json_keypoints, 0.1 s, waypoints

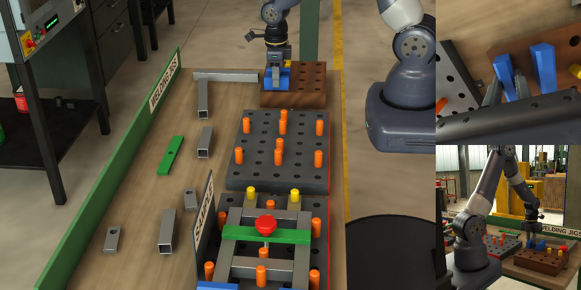R 440 -103 82, 0 0 -100, 0 -100 0, 24. Base. Camera 315 1428 842, 17 -82 -54, -98 -17 -6
{"arm": {"points": [440.3, -103.1, 201.5, 439.9, -81.2, 81.5, 439.8, -125.0, 81.5]}, "base": [0.0, 0.0, 0.000]}

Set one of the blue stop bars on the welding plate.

{"arm": {"points": [441.9, -93.3, 251.6, 440.9, -76.3, 131.6, 440.6, -110.2, 131.6]}, "base": [-0.3, 0.0, 0.000]}
